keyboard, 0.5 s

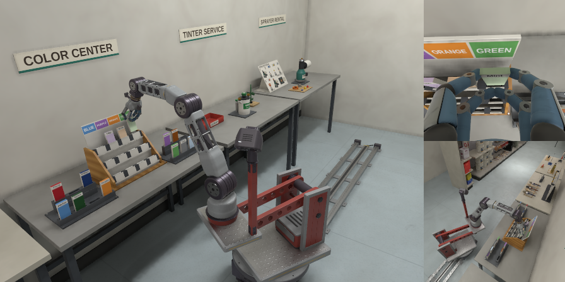R -524 616 1762, -37 88 30, 62 0 78, 43, tips 18 -28 146, 18 31 146, -18 5 140, -18 -5 140. Base. Camera 903, -2 41 91, 100 6 0

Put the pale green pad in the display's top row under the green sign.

> d2 f12 s3 k1 x15
